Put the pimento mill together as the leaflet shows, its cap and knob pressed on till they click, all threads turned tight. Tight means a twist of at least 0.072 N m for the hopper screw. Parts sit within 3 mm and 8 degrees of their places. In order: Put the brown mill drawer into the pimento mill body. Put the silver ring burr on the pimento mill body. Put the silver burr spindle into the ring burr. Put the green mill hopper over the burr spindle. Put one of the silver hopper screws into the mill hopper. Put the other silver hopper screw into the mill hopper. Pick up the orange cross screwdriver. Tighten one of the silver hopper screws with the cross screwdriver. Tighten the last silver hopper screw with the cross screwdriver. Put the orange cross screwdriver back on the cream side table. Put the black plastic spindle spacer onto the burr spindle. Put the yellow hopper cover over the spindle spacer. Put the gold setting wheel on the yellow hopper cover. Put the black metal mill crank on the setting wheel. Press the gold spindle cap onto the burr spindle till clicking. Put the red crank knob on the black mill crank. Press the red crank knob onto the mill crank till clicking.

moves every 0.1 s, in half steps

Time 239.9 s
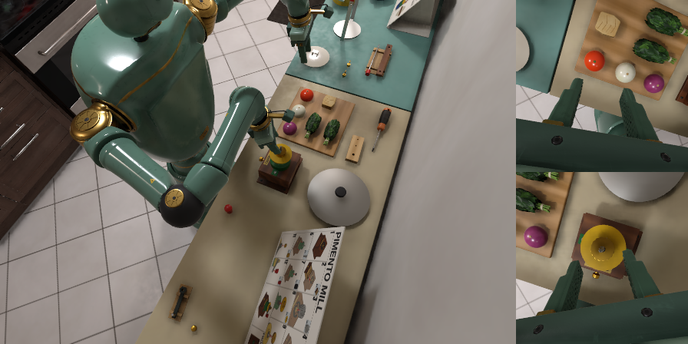C564 R503687366534594503509500400050e451639300 L531679448523597492469500405046e496648517

R496488500
R498496499
hold
hold
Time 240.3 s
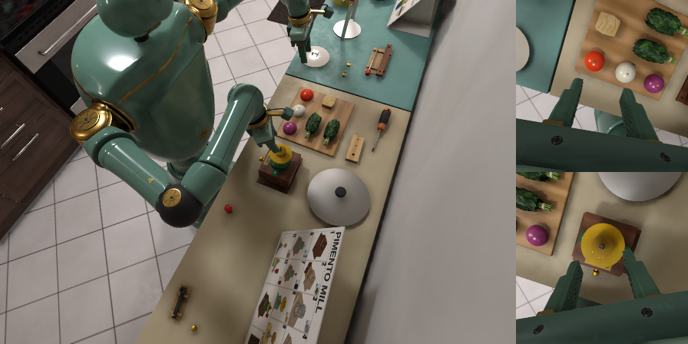C564 R502686366534594503509500400050e451638299 L531679448523597492469500405046e496648517

R484506478500502500492
R466514456501504503500
R448520431501506503500
R434526413501510503500
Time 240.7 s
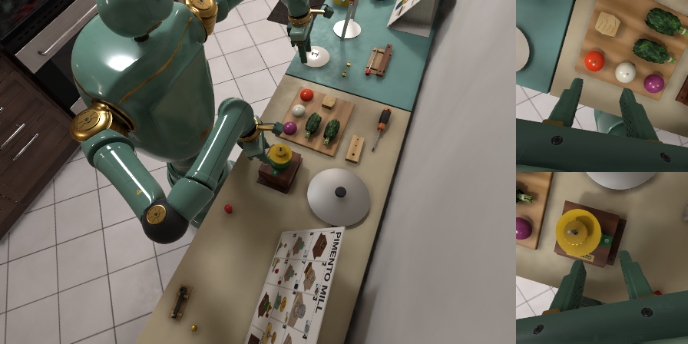C564 R494689354533594502505500400042e444640292 L531679448523597492469500405046e496648517

R427528405500510504500
R425528404500510504500
R427528405500510504500
R426530402500510504500
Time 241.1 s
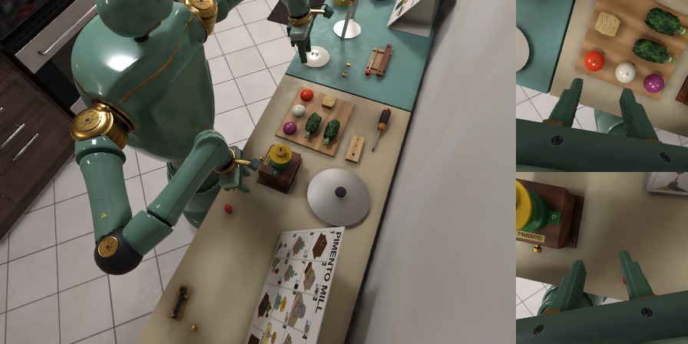C564 R478695334531595500498501400042e421644277 L531679448523597492469499405046e496648517

R426530402500510504500
R425528404500512504500
R425528404498512504500
R426530402498510504500
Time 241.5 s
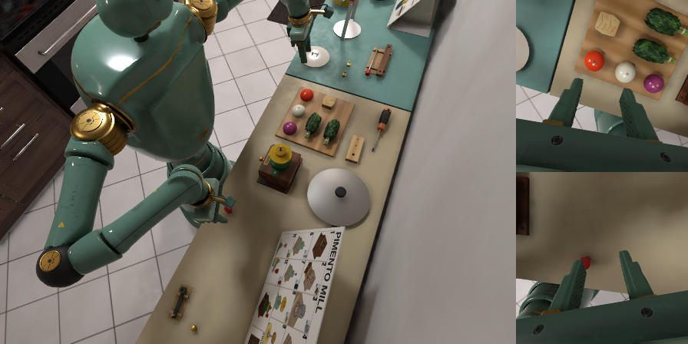C564 R462702313529596498489501401042e391646272 L531679448523597492469500405046e496648517

R427530405500510504500
R427528405500512504500
R427526405498512504500
R427528405498510504500
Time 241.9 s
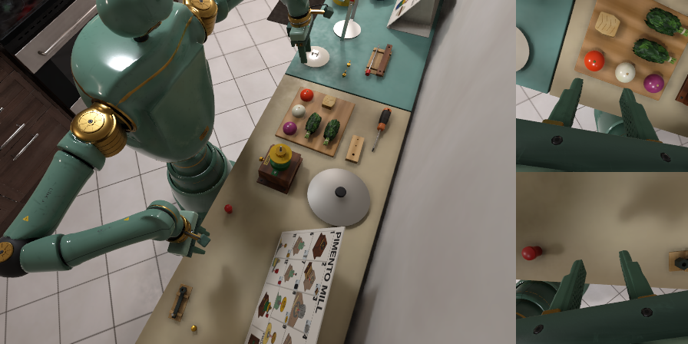C564 R447708292526596496481501402042e365645277 L531679448523597492469500405046e496648517

R427528405501510503500
R428528403501510503500e431492535
R427528405498510504500e442500531
R434526413498510504500e458498526
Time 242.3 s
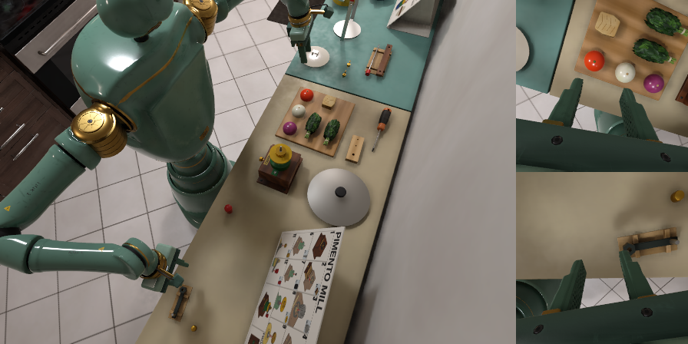C564 R431714271524597494474500403042e350644284 L531679448523597492469500405046e496648517

R456528437499508502500
R477530466
R494518486
hold
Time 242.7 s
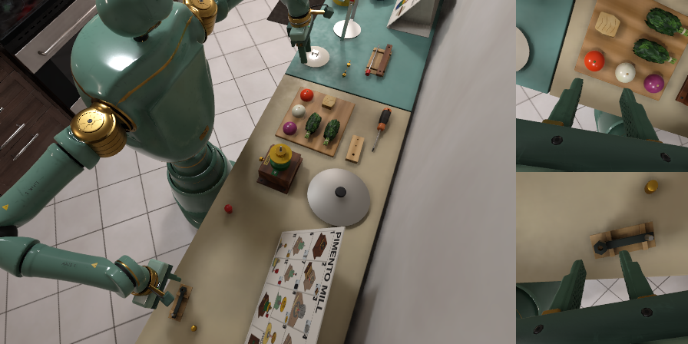C564 R427719264523597493472500404042e347643286 L531679448523597492469500405046e496647517

hold
hold
R500500500500502500500
hold
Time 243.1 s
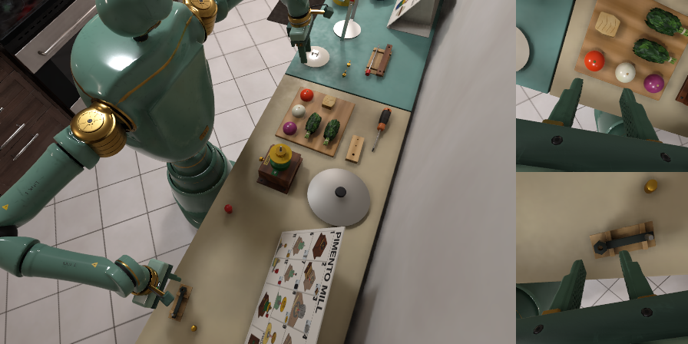C564 R427719264523597493471500404042e347643286 L531679448523597492469500405046e496647517

R504508500
R511522501
R513534500
R513540497
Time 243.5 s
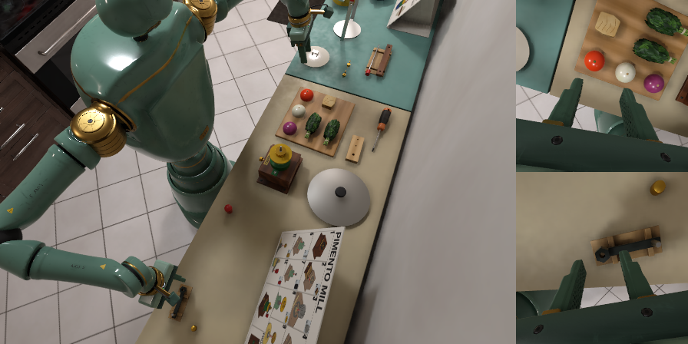C564 R429725264523597493471500404042e350644284 L531679448523597492469500405046e496647517

R508536497
R505526498
R503516499498498499500
hold
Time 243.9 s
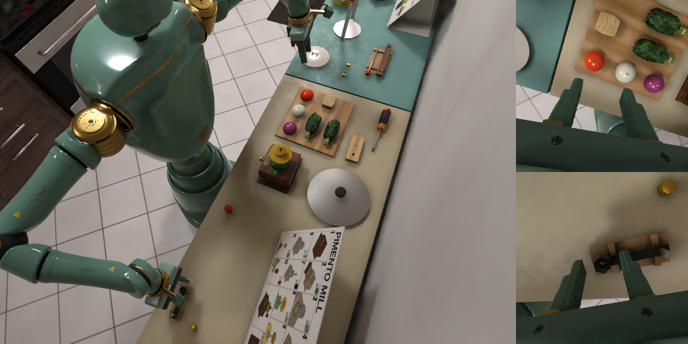C564 R430730264523597493472500404042e354645282 L531679448523597492469500405046e496647517

R500500500
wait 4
R501500503
hold
hold
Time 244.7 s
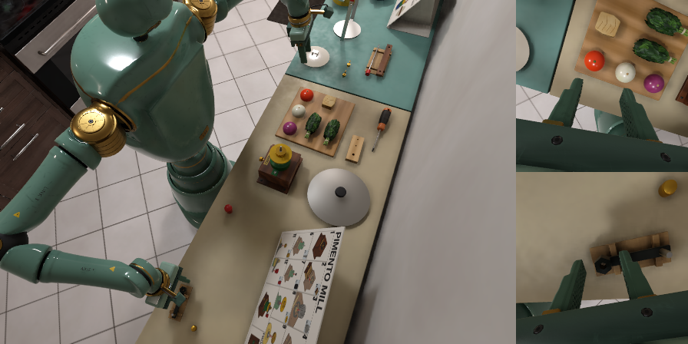C564 R430730264523597493472500404042e354645282 L531679448523597492469500405046e496647517

R500498500
hold
R500500500500500500460
R500500500500500500460
R500500500500500500467
hold
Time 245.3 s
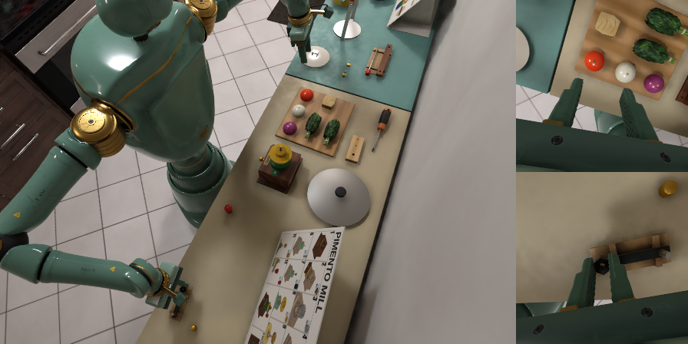C564 R431730264523597493472500404017e354645281 L531679448523597492469500405046e496647517

R499496502
R502482505
R509464513500502500500
R528454537
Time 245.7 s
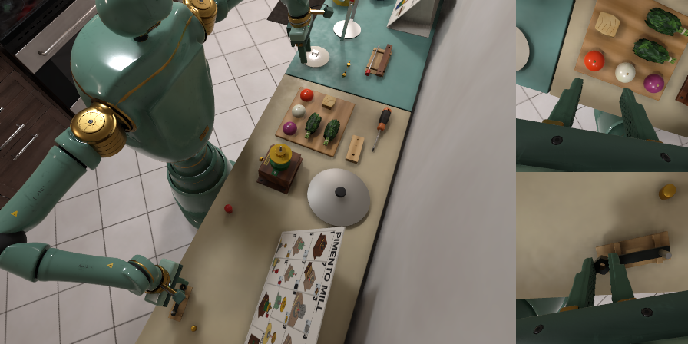C564 R432725266523597493471500404017e353644282 L531679448523597492469500405046e496647517

R547448562500502500500
R561448578500504500500
R567450588500504500500
R568452591500504500500
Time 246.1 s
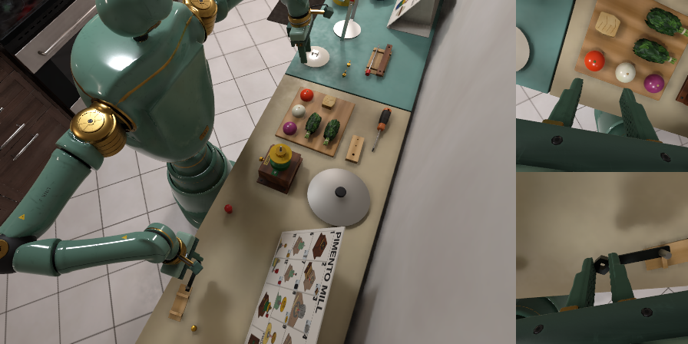C564 R445714283523597492468499405017e361645278 L531679448523597492469500405046e496647517

R570454592
R570456592502504501500e599502472
R569456593502504501500e616492478
R569456593500504500500e624490486
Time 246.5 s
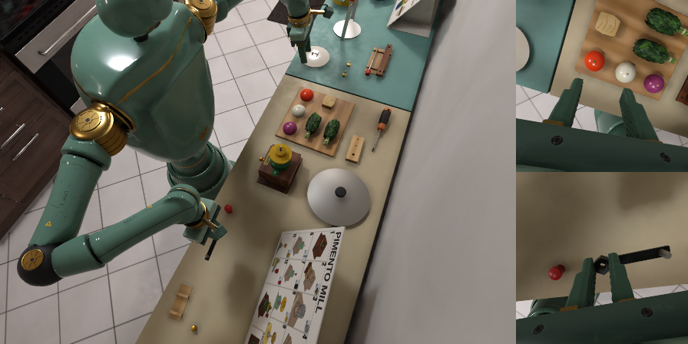C564 R460705303522597491465499406017e382645273 L531679448523597492469500405046e496648517

R569458593e629488498
R571458594501502498500
R571460594501504498500
R571462594500504500500
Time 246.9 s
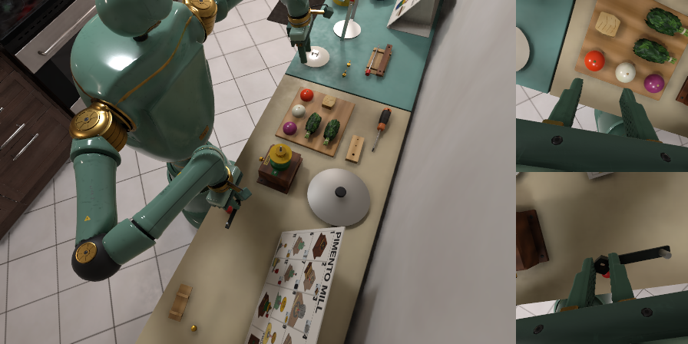C564 R476696324522597490463499407017e411642274 L531679448523597492469500405046e496647517

R571460594500504500500
R571460594501504498500
R569462593501504498500
R571466594
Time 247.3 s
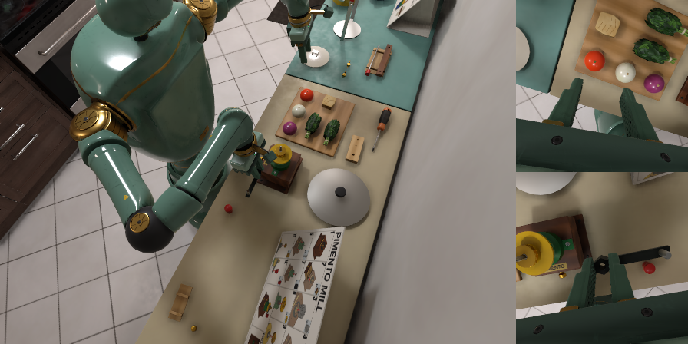C564 R491688344522597490460499409017e437637287 L531679448523597492469500405046e496647517

R571468594501502498500
R571472594501504498500
R566482587501504498500
R545504561
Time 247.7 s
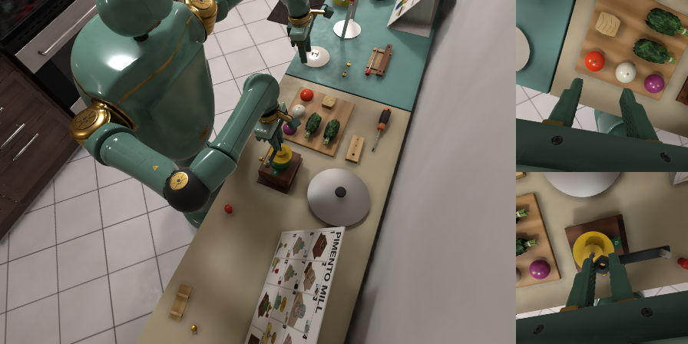C564 R506683364521597489457499410017e455633306 L531679448523597492469500405046e496647517

R523522530
R510520507501500498500
hold
hold
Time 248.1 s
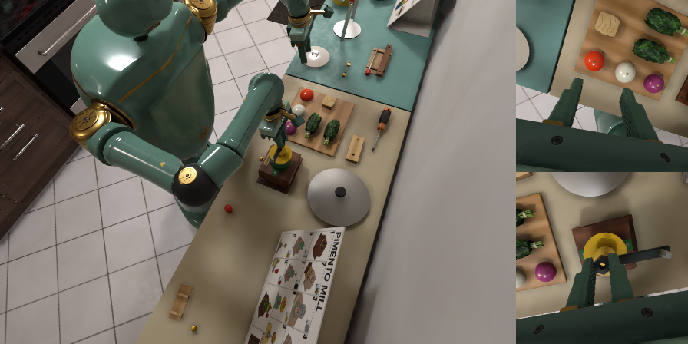C564 R508686366522597489457500410017e458635310 L531679448523597492469500405046e496647517

hold
R496504500
R494510499500498500500
R496512500
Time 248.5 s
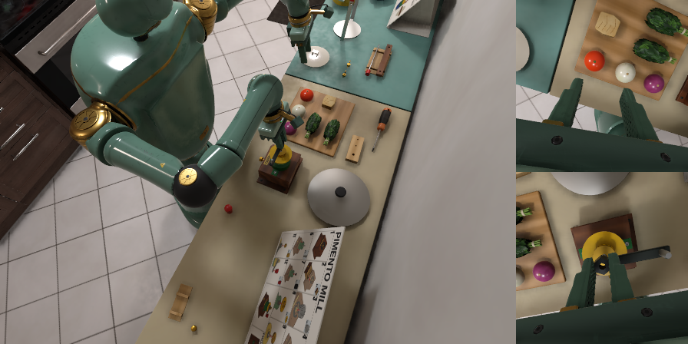C564 R507688366522597490458500409017e458636309 L531679448523597492469500405046e496647517

R498512499
R498512499
R498514499
R498516499
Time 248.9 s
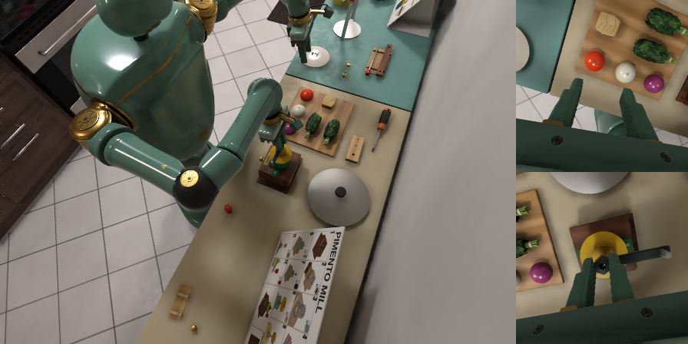C564 R507691366522597490458500409017e458638309 L531679448523597492469500405046e496647517

R500516500
hold
hold
R497500501
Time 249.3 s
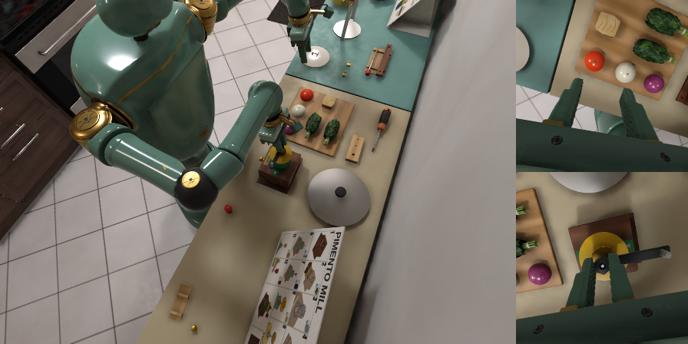C564 R507693366522597490458500409017e458639309 L531679448523597492469500405046e496647517

hold
hold
R500506500
R500514500
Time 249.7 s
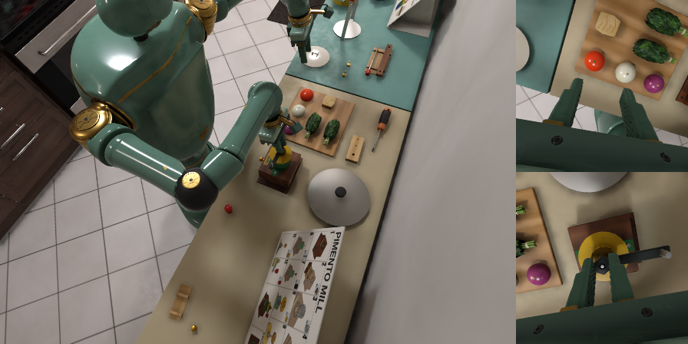C564 R507694366522597490458500409017e458640309 L531679448523597492469500405046e496647517

R500514500
R498510499
hold
R498502499
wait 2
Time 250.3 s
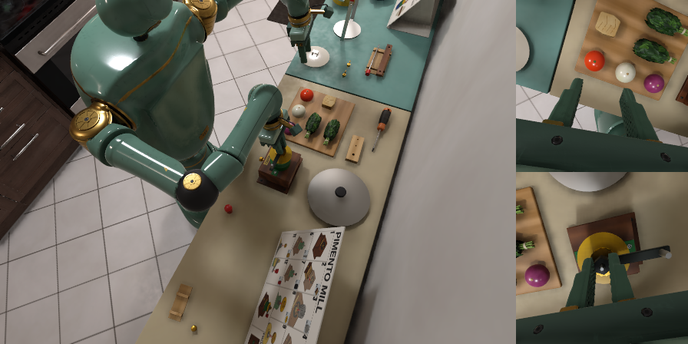C564 R507696366522597490458500409017e458641309 L531679448523597492469500405046e496647517

R498502499500500500515
hold
hold
hold
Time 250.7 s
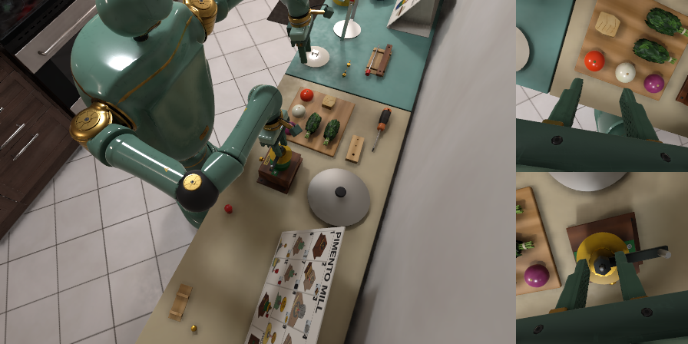C564 R507696366522597490458500409032e458642309 L531679448523597492469500405046e496647517

R496490503
R494474504
R491458504
R486446506
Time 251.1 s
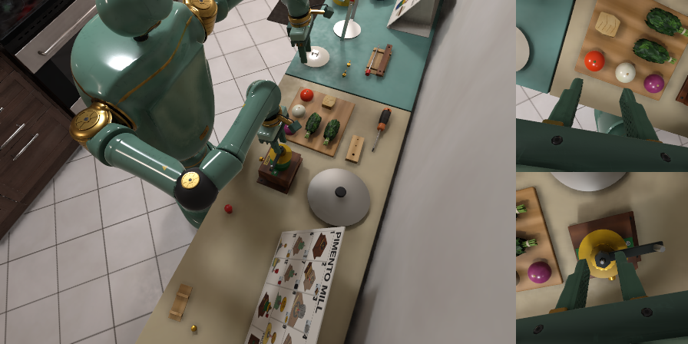C564 R506691366522597490458500409032e458638309 L531679448523597492469500405046e496647517

R486446506
R491456504
R494472504
R497486501
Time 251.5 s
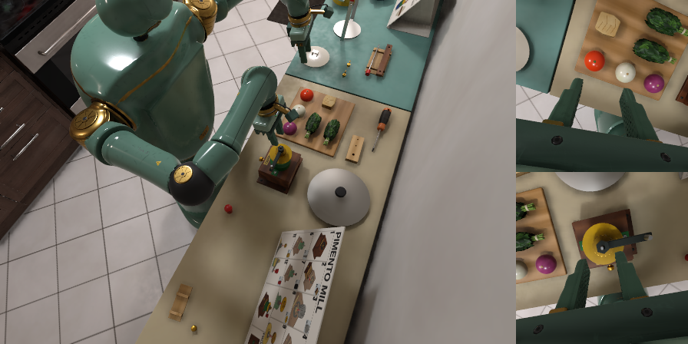C564 R504682367522597490458500409032e457632309 L531679448523597492469500405046e496647517

hold
hold
hold
R486498475500504500510
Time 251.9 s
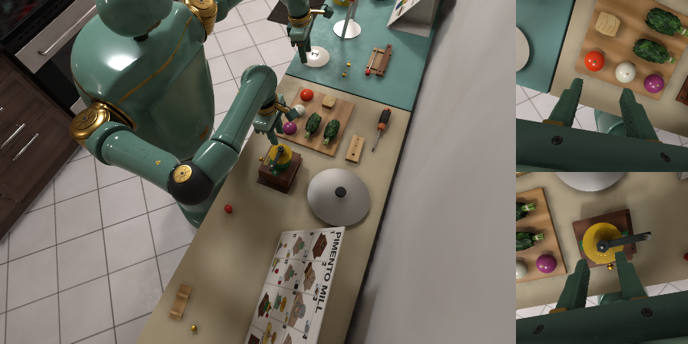C564 R504682367522597490458500409032e457632309 L531679448523597492469500405046e496647517

R471498447498510499500
R456506419498514499500
R446516399499518502500
R442522390499520502500
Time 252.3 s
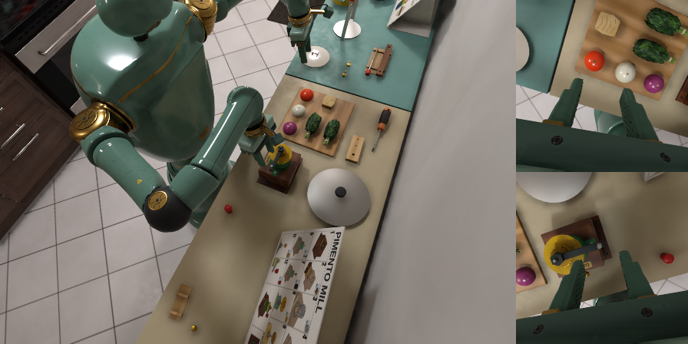C564 R494684348521597487447500415042e447633296 L531679448523597492469500405046e496647518

R442526390497520501500
R441530391497520501500
R440530389497520501500
R440532389497520501500
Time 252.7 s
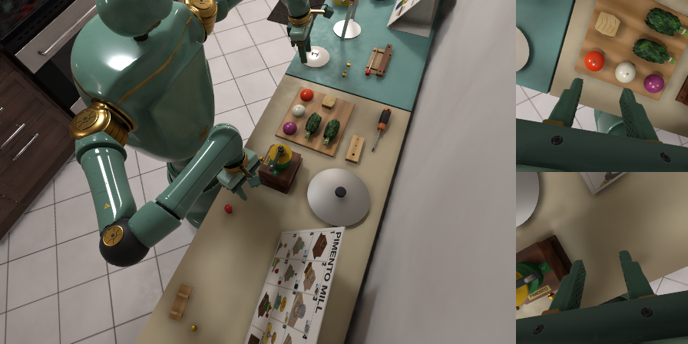C564 R481690324519597483436499424042e426637280 L531679448523597492469499405046e496647518

R442532390496520500500
R442534390496520500500
R441534391496520498500
R441534391498520499500
